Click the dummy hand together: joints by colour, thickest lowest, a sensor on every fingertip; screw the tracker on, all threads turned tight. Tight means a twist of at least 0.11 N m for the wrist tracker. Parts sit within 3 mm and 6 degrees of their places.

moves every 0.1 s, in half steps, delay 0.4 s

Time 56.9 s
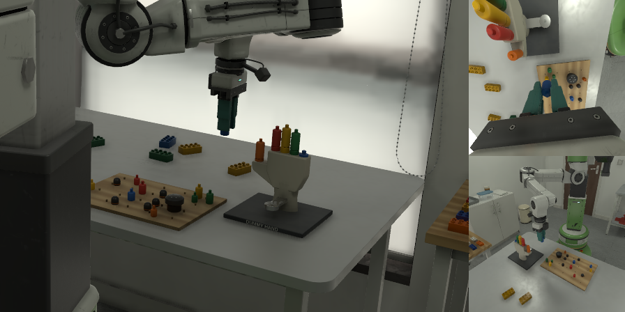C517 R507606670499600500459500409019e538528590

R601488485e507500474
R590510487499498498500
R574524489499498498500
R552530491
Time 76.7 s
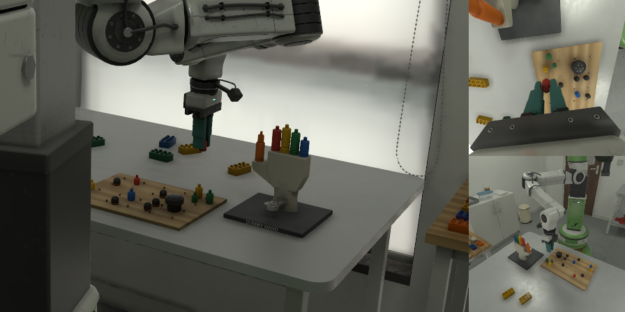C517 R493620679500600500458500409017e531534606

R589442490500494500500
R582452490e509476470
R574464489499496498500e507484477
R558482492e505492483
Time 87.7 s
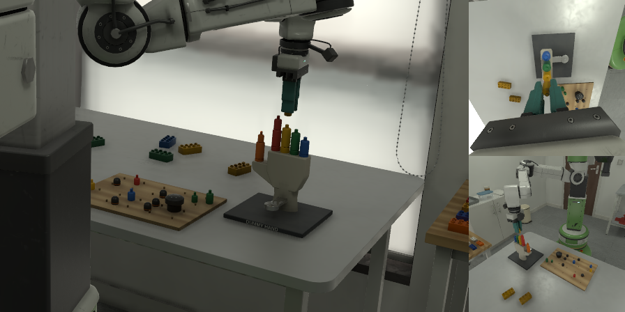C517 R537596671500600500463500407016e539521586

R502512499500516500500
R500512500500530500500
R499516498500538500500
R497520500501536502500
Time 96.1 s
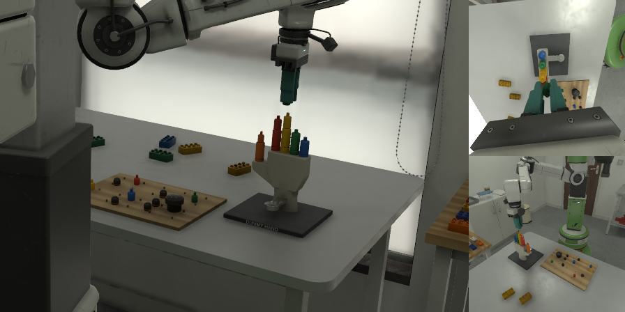C517 R539591668499600500463500407017e538518583

hold
R498516501
R498534501500500497500
R498544501
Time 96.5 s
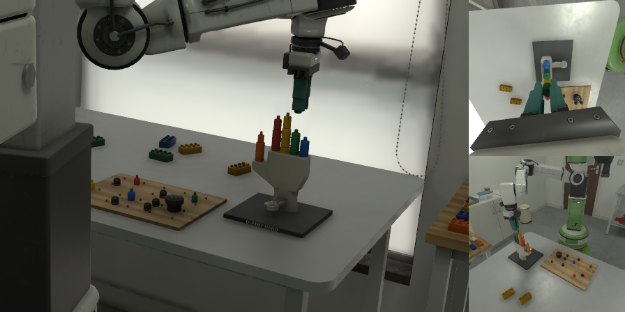C517 R543594667499600500464500407017e539520583

R500542500e503520503
R500530500e501512504
R499520498500504500500e500504500
R499512498500516500500
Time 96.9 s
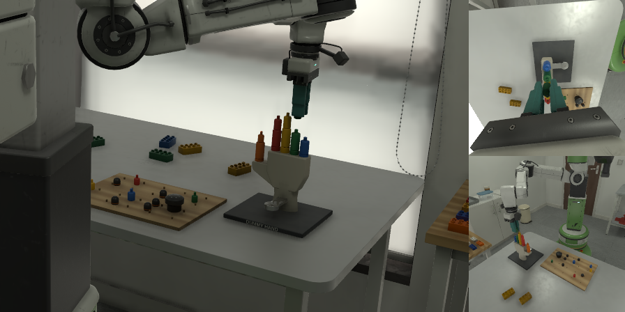C517 R543600667500600500464500407017e539523583

R499512498500530500500
R499518498501538502500
R499526498501536502500
R499534498500524500500
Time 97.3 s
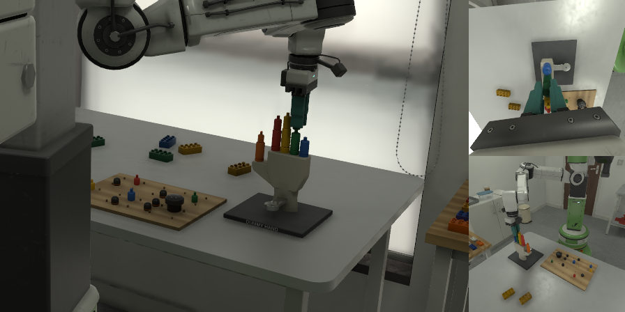C517 R543604667501600500459500409017e540524584

R499534498
R499530498
hold
hold
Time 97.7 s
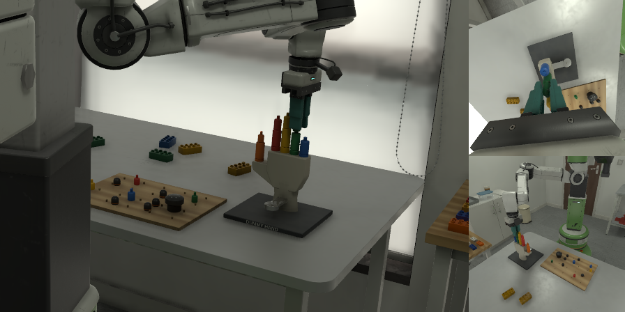C517 R543606667501600500440501420017e540525584

hold
R500508500
R500498500e498492501
R500494500500500500500
hold
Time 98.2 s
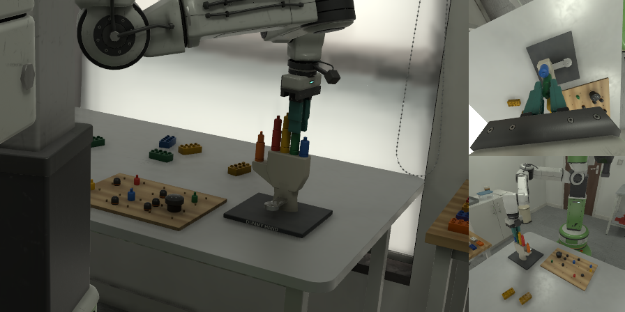C517 R543607667501600500439501421017e540526584

hold
R500494500500500500510
hold
hold
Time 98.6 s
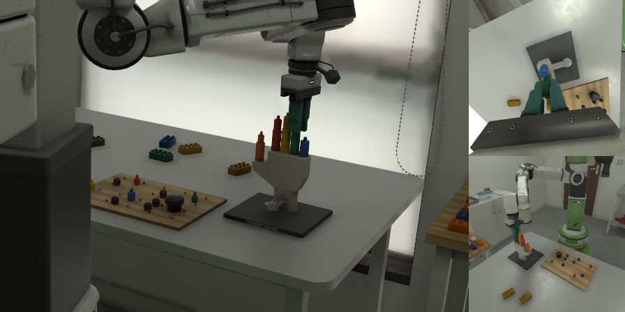C517 R543607667500600500439500421017e540525584

hold
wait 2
R499498498
R499480498
R497456500
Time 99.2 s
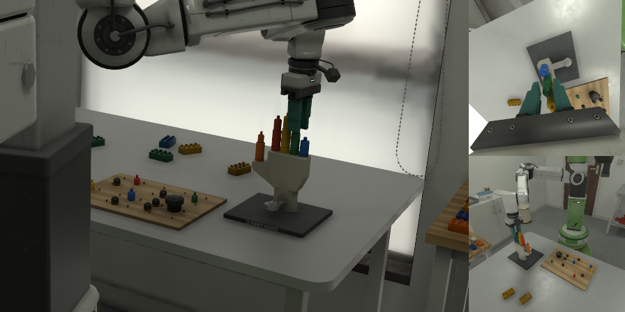C517 R543606667501600500439500421027e540525584

R487432500e493460495
R470424501500498500500e489448496
R436446503500496500500e488458502
R406480504e490476510
R394516503498496501500e492494519
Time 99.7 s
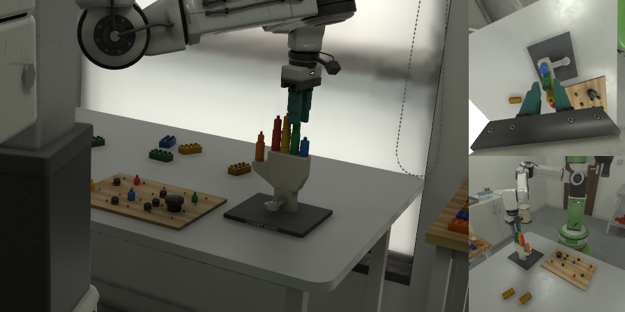C517 R542598667501600500439500421027e539520583

R397538503500496500500e493504526
R402554502500496500500
R403560504500496500500
R407564503500496503500
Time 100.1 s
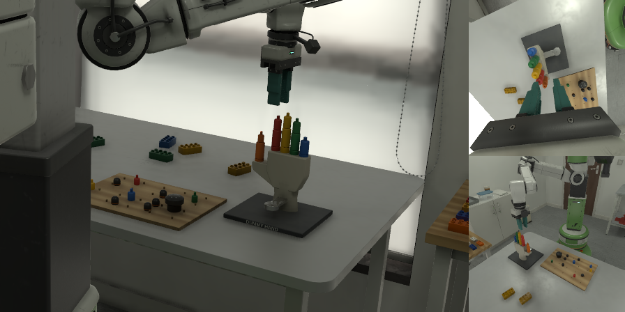C517 R525592668501600500441500419027e537514585

R407566503501496502500e488536548
R407566503500496500500e483534552
R406564504500496500500e480536555
R407566503500496500500e477546557
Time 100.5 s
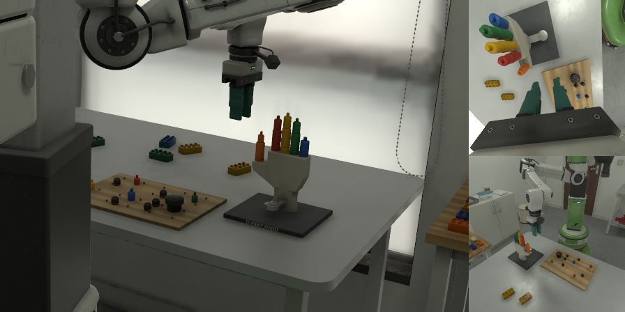C517 R505605669500600500444500417027e536520593

R409564502500496500500e472550558
R409566502500496500500e468550559
R408564504501496502500e462550559
R408564504501496502500
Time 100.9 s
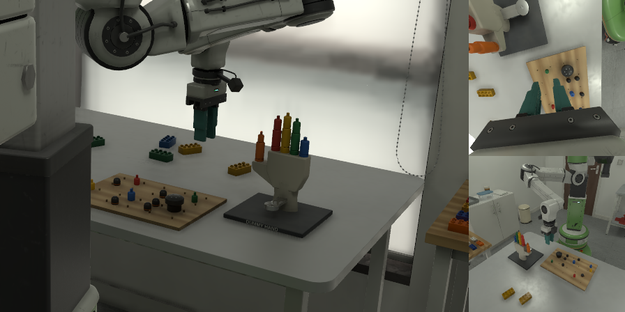C517 R485619669501600500446500416027e531528604

R412564502500496500500
R422556502500496500500
R433548503
R450536502501498502500
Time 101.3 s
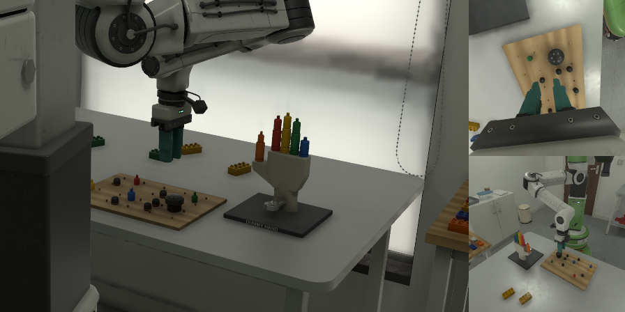C517 R466633670500600500448500414027e524539617

R464524500e475516523
R480512501e484504515
Re495502504
hold
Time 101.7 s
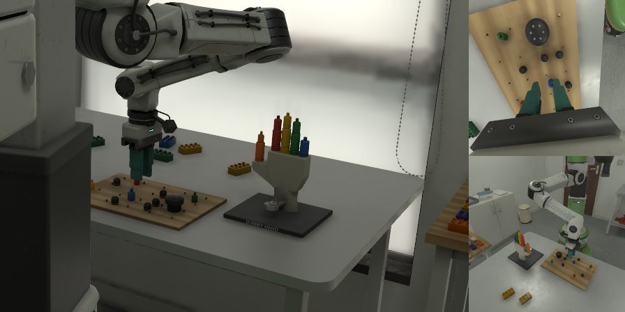C517 R451643670500600500450500413027e515549625

R503500500
hold
R502508499
R502522499
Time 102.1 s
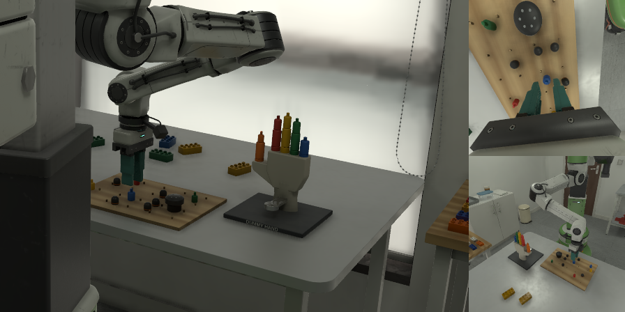C517 R449644671500600500450500413027e513549627

R502534499499500498500
R500536500
R500530500
R502524499
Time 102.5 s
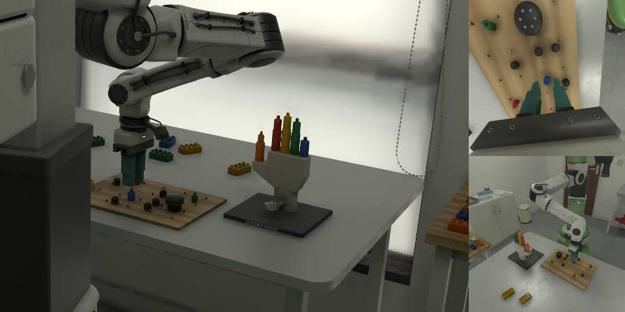C517 R449647670500600500450500413027e513551626

R500514500
hold
hold
R500498500500500500473
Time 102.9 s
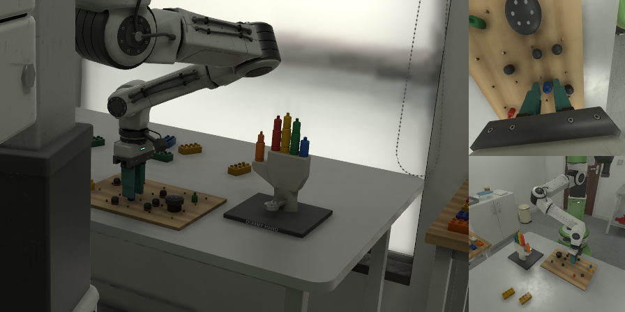C517 R449653670501600499450500413027e512556627

hold
hold
hold
hold
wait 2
